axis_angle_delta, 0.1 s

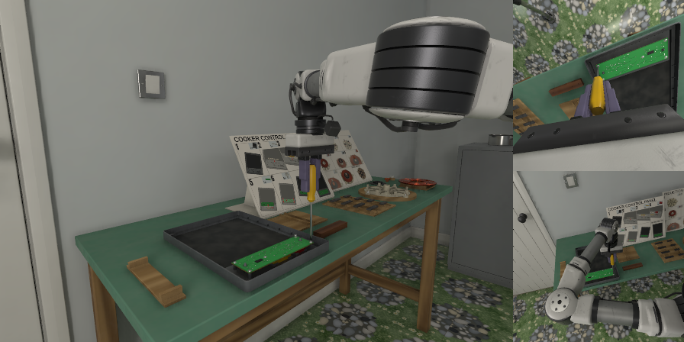R 653 -52 158, -1 0 -100, 56 83 -1, 19. Base. Camera 529 595 299, 36 -92 -16, -93 -37 -2

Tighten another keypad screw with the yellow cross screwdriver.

position: 0.0 0.2 0.4; rotation: 0.01 0.00 1.00 18.0; gripper: 0.9
base: 0.0 0.0 0.0
